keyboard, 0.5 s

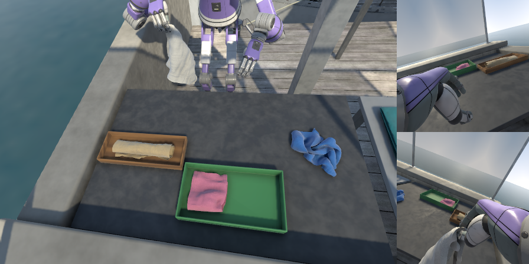R -183 510 845, 24 95 -21, -14 -19 -97, 0, tips 16 44 122, 21 57 125, 5 55 125, -13 51 121. L 126 694 758, -41 90 -17, 15 25 96, 42, tips 15 -18 124, 21 -75 125, 4 -76 125, -13 -76 122. Base. Camera 1647, -9 85 52, 99 11 0

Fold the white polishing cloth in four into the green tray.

R> d19 r69 s62 k15 q3 l6 L> a11 r22 s42 k3 e2 j9 z6 thumb 0 2 0 index 0 -4 0 middle 0 -3 0 ring 0 -2 0
